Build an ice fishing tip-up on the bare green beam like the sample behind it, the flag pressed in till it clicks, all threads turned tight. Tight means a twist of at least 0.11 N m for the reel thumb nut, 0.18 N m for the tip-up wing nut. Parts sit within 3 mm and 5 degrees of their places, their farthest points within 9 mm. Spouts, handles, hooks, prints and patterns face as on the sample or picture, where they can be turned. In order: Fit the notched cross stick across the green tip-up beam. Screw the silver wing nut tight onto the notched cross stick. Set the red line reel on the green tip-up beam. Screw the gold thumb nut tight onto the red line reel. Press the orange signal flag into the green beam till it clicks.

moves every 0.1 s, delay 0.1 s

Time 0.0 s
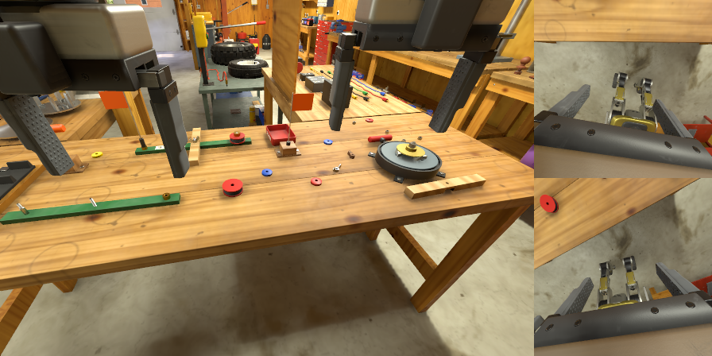C537 R536531316500600500600500496110e596489277 L465534299500600500600500497110e398492275

hold
B504500496
B513500485
B526499470
B539498457
R502501502 B550498446
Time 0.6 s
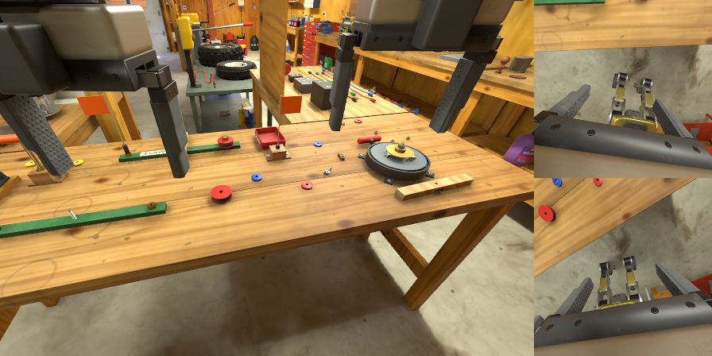C537 R536531316500600500600500496110e595489277 L465534299500600500600500497110e397493271

L501500502 B557497437
L501500501 B560496432
B561496431
B560496433
B555497438
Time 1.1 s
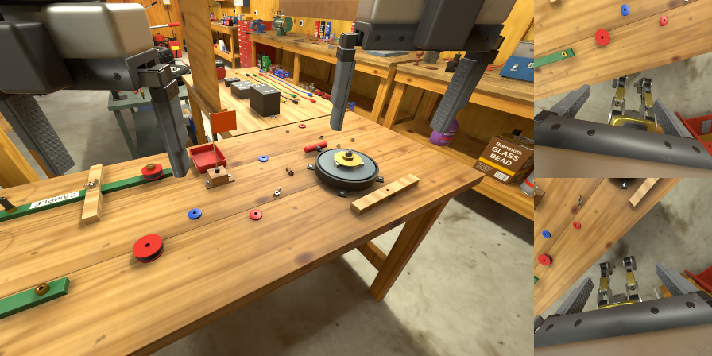C537 R537531316500600500600500496110e594489276 L465534299500600500600500497110e397492269

B548498446
B538498457
B526499470
B512500485
R498499498
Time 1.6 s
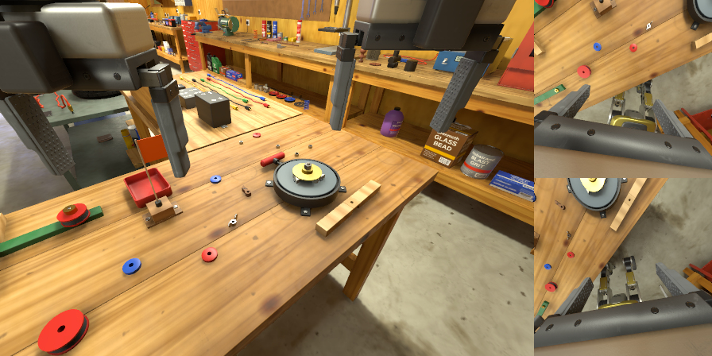C537 R537531316500600500600500496110e595489276 L465534299500600500600500497110e398492273

R498499498
L499500499
hold
hold
hold
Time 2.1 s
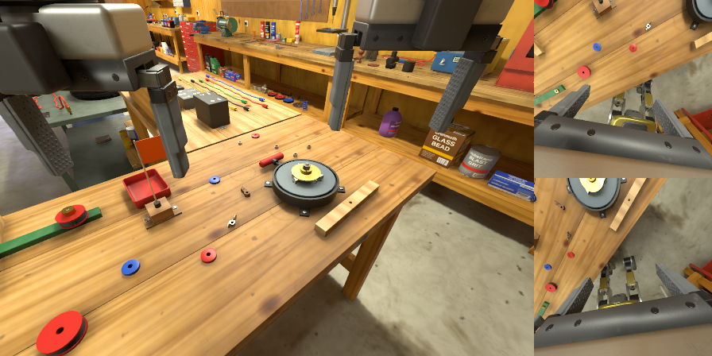C537 R536531316500600500600500496110e596489277 L465534299500600500600500497110e398492275

R503509507500503500460 L503508507500489500460
R507519516500507500460 L506517516500477500460
R512529526500511500460 L508525522500467500460
R514536532500514500480 L508528524500459500466e511497509
R515539533500517500500 L508527524500456500500e513495508
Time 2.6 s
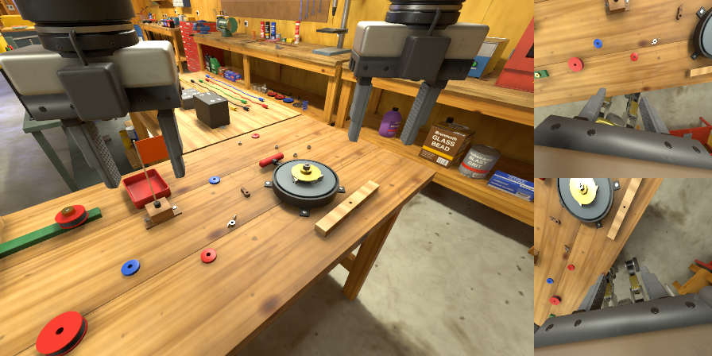C537 R541542326500600500598500481050e597494281 L468544307500600500590500543036e402492279

R515540533500519500500 L508525524500455500500e514496509
R515540534500519500500 L508525522500455500500e515497510
R515540534501519500500 L508525522501455500500e515497510
R515540533501520499500 L507524521501455500500e516497511
R514540532500519499500 L507523520500455500500e517498511
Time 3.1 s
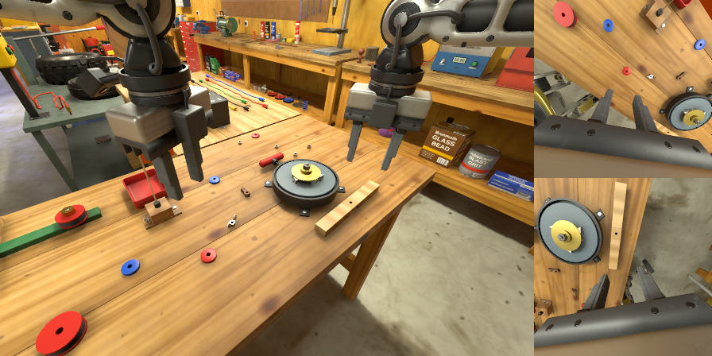C537 R549565345500600500585500447050e594504289 L472558320500600500527500596036e411490285

R513541531500517500500 L508524521500455499500e519499511
R513541528501516500500 L508525521501454500500e518502512
R509535521501513500500 L507525521501454500500e515510516
R505527513501508500500 L507527521500455500500e511517519
R502515506501504500500 L507529521500455500500e512520519
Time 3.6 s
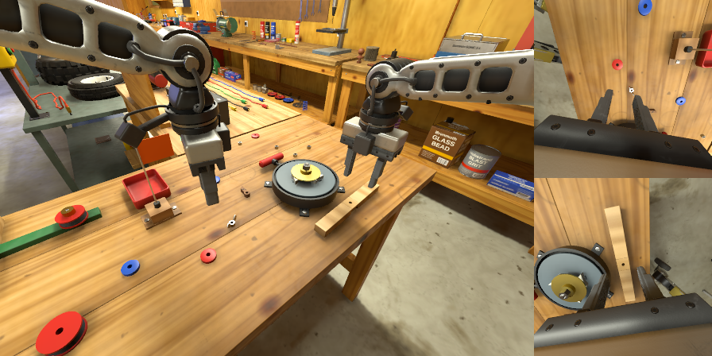C537 R554583357500600499569500427050e590513296 L476571330500600500451500587036e419492291

L508531521501456500500e511522518
L506529516501463500500e510519515
L504524510500473500500
L501514505500485500500
hold
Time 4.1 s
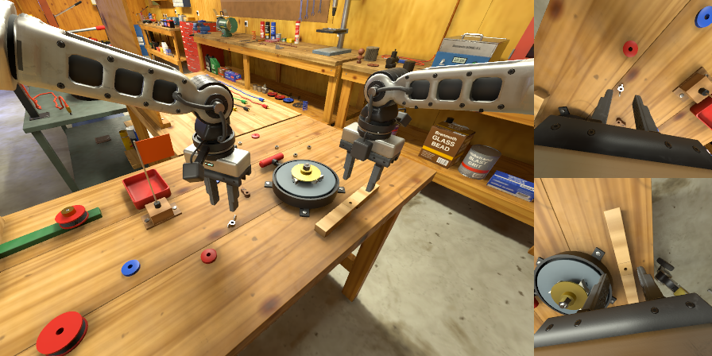C537 R555586358500600500567500426050e589515296 L479586339500600499408500539036e425502300

L500500500
hold
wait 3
L500499499
hold
hold
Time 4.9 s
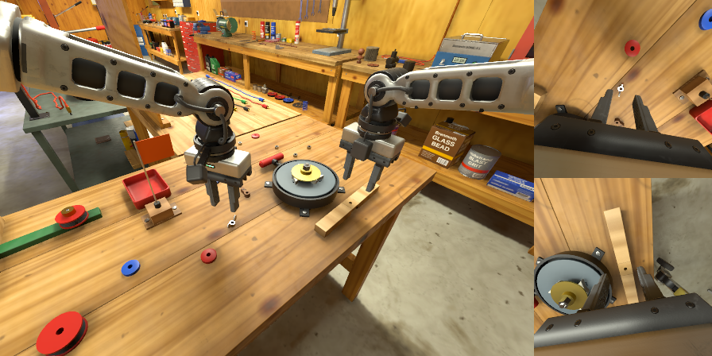C537 R555586358500600500567500426050e589515297 L479586339500600500407500537036e425503300

hold
R505509503
R510519505
R510530505
R506535504500501500500
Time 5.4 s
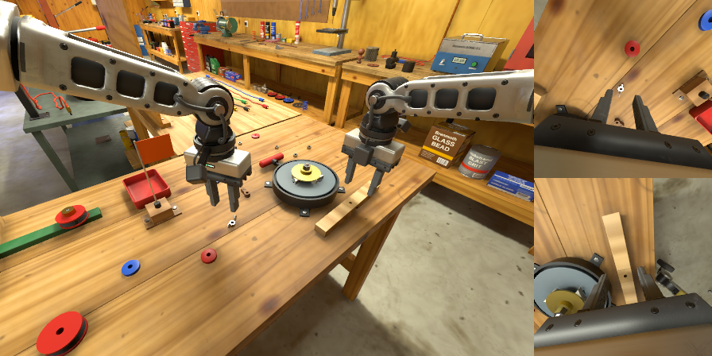C537 R557591359500600500567500426050e590518297 L479586339500600500407500537036e425502300

R503531502
R501523501
R500512500
hold
hold
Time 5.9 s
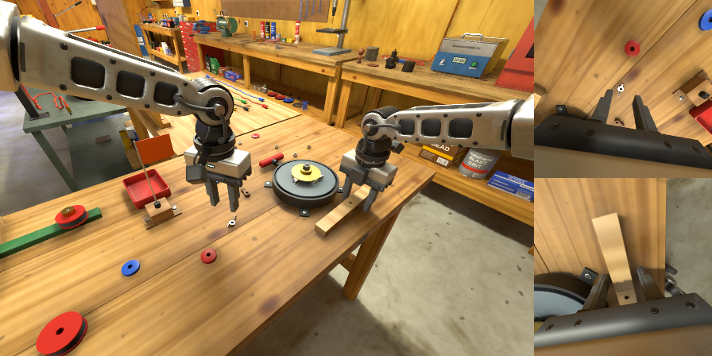C537 R559604360500600500566500425050e589525299 L479586339500600500407500537036e425503300

hold
R500500500500500500460
R500500500500500500460
R500500500500500500460
R500500500500500500490
R500500500500500500490
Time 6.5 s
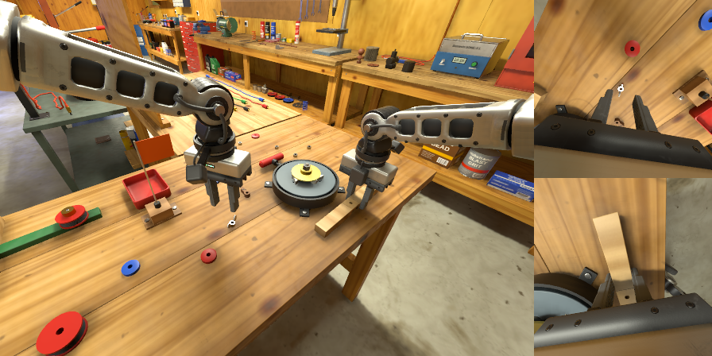C537 R559604360500600500566500425029e589525299 L479586339500600500407500537036e425503300

R500500500500500500490
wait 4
R500492500 L500502500
R500482500e500488498 L500503500
R499471500
R499464500
R500460500
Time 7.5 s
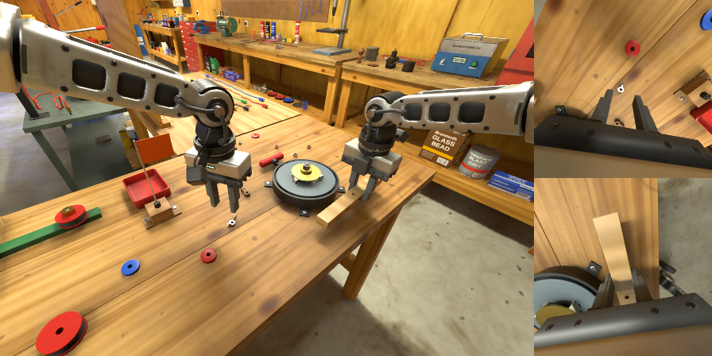C537 R558594360500600500566500425029e589521298 L479586339500600500407500537036e425503300

R500462500
R500469500
R500478500
R500489500
R500497500
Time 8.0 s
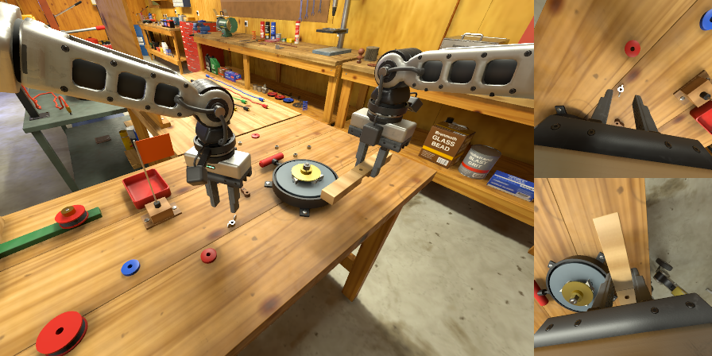C537 R559578360500600500566500425029e590513296 L479586339500600500407500537036e425503300

hold
hold
L502509504
L504519508500501500500e504517509
L504529507500502500500e503524511
L503534505501502500500e504523510
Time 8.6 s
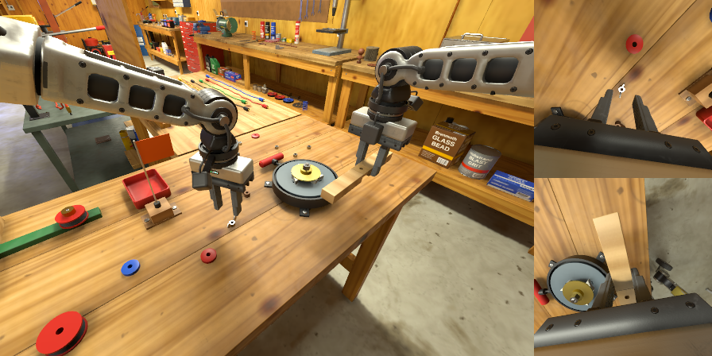C537 R559578360500600500566500425029e590513296 L480594341500600500408500539036e427509303

L502530502
L501522501
L500511500
L500503500
L500500500
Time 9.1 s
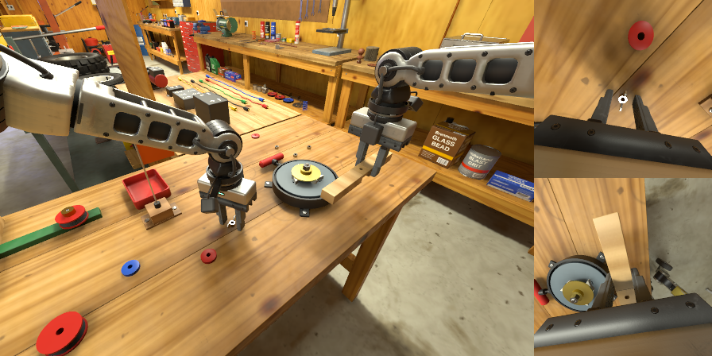C537 R559578360500600500566500425029e590513296 L481604342500600500408500539036e428515306

L500500500500500500464
hold
hold
hold
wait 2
R490499494500496500500 L500489500
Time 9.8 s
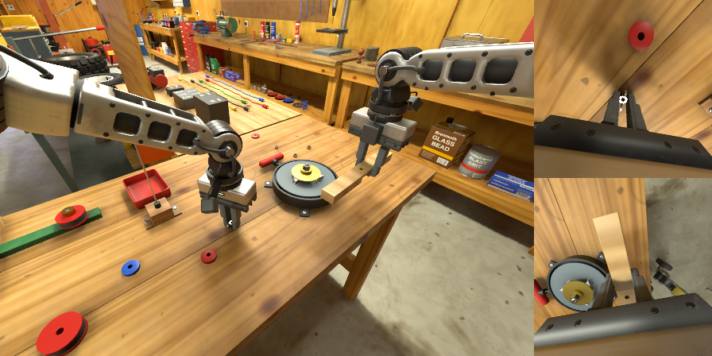C537 R559578360500600500566500425029e590513296 L481604342500600500408500539013e428515306

R478499488500491501500 L499476500500498500500
R464499480500485500500e494492500 L496464500500493500500
R454500474500479500500e490490501 L492456500500488499500
R448500470499474500500e487492503 L485453500499485500500
R447499469499472501500e483494505 L480454500499482500500
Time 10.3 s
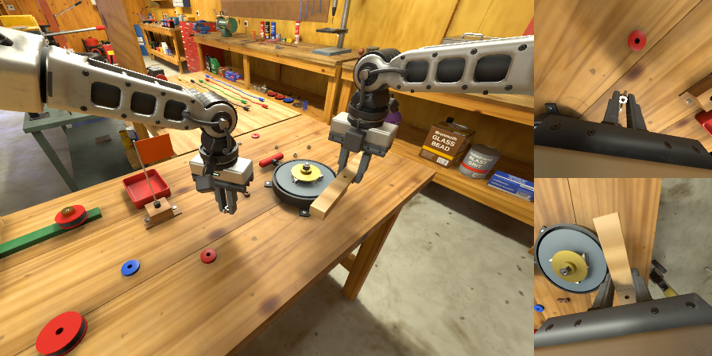C537 R544578352500600500581500442029e587510296 L479589342500600501405500530013e425507302

R446500469500470501500 L476457500500481500500
R445500469500469500500 L472459500500480500500
R445499469500469500500 L469460500500480500500e482481480
R446500469499470500500 L467462501499480500500e481488482
R446500469499471501500 L465463501499480501500e479496484
